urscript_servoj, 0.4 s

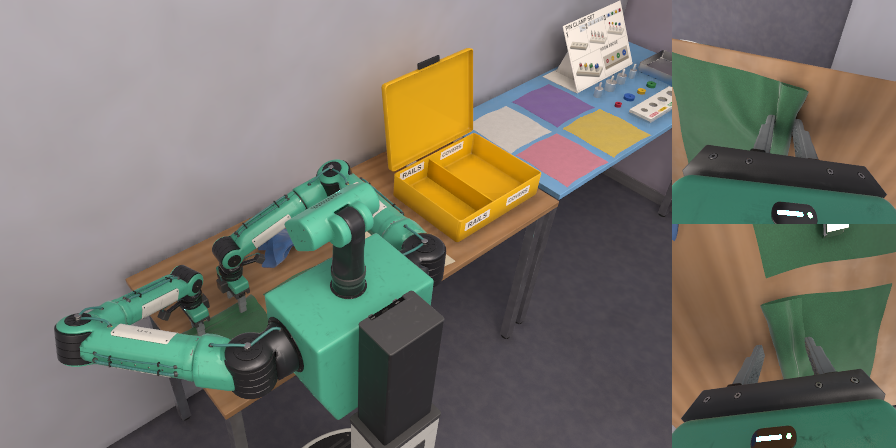R joints 89 8 -107 94 87 -73 -4, 521 63 44, 1 0 -100, -100 0 -1, 60. L joints 90 43 -113 111 81 -68 -21, 521 198 19, 0 -1 -100, 100 0 0, 27. Torso joints 615. Base. Camera -689 591 1519, 59 -44 -67, -61 -79 -1
servoj([1.5593, 0.1428, -1.8715, 1.6321, 1.5264, -1.2727, -0.0668]) # right
rq_move(115) # right
servoj([1.5690, 0.7566, -1.9690, 1.9299, 1.4159, -1.1913, -0.3666]) # left
rq_move(192) # left
set_torso([0.615])
set_base([0.000, 0.000, 0.0000])

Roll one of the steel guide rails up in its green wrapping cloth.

servoj([1.5692, 0.7576, -1.9692, 1.9327, 1.4078, -1.1895, -0.3616]) # left
rq_move(220) # left
set_base([0.000, 0.000, 0.0003])
